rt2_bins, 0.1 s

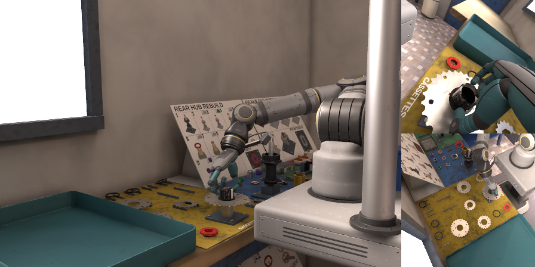R 318 82 865, -19 6 -98, 17 98 2, 30, tips 13 10 91, 13 68 92, 5 37 62. Camera -255 859 1147, 64 -76 -13, -77 -64 -1

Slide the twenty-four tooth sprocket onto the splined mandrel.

0 128 128 131 128 128 128 160 128 128 128 128 128 128 128 128 128
